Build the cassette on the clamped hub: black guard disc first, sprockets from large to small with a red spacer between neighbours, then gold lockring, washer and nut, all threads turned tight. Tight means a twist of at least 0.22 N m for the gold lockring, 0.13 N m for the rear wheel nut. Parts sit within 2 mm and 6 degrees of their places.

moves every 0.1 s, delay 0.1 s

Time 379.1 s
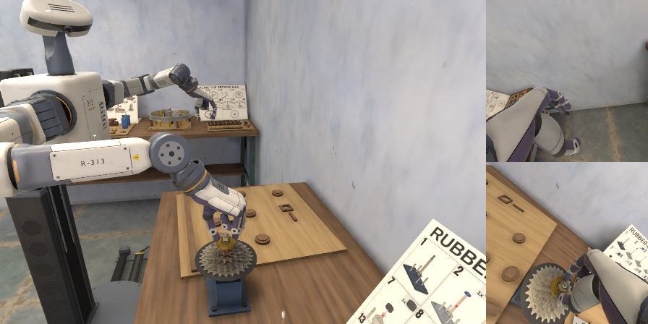C522 R490592377499600499597501523013t514527624i515566625m507543570r490540562l478540555e391540340 L457573578501600499418501442055t515488624i524418625m507418625r490460566l479461559e375542619

R500500501502455499500m500500502r500500502e517495505 Le500500501
R500499501501453499500m500500502
R500499500500448499500r500500502
R500501500500443500500m500501502
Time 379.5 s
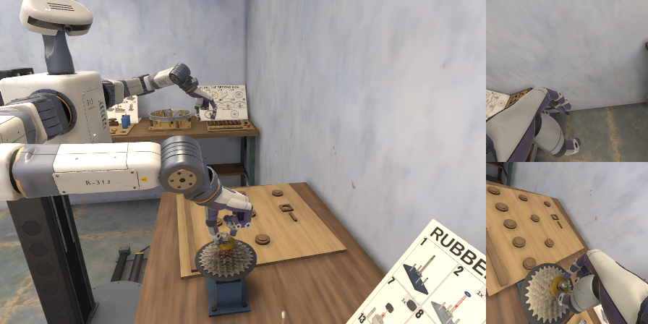C522 R490592377500600500566500575013t514527624i515567625m506543573r490540565l478539559e397539342 L457573578501600499418501442055t515488624i524418625m507418625r490460566l479461559e375542619

R500500500500440500500e551497526
R500500501500440500500 Le500498501
R499499500500440500500
R499500500500443500500
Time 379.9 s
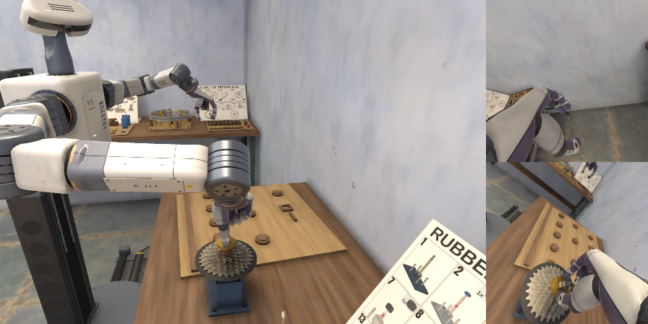C522 R490592377500600500493500600013t514527624i515567625m506543574r490540566l478539559e415538350 L457573578501600499418501442055t515488624i524418625m507418625r490460566l479461559e375542619

R499501500500462501500
R500501500499484501500
hold
R499500499
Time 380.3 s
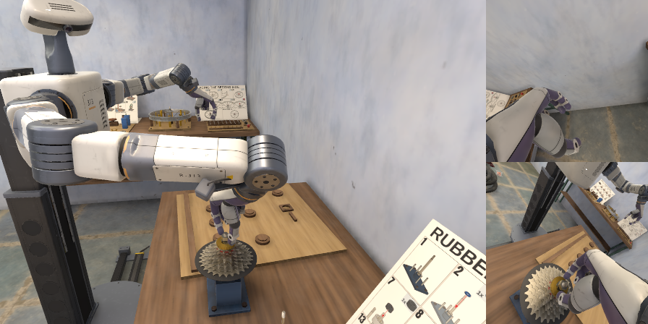C522 R490592378500600502443499582013t514527624i515567625m506543574r490540566l478539559e428538359 L457573578501600499418501442055t515488624i524418625m507418625r490460566l479461559e375541619

hold
hold
R500500500500518500500t501505500i500496500
R500500501500536500500i501491500e474498478
